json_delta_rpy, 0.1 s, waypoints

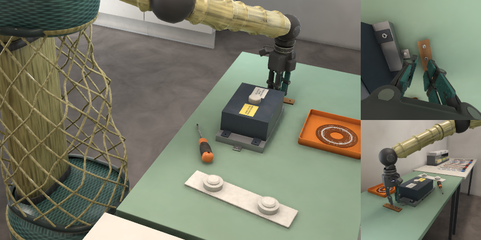R 818 153 867, 0 0 -100, 45 89 0, 25. Camera 1088 -1362 1701, -32 78 -54, 92 40 3

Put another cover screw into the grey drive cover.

{"arm": {"position": {"x": -2.4, "y": 4.7, "z": -5.9}, "rotation": {"roll": 0.3, "pitch": -0.1, "yaw": -16.3}}}
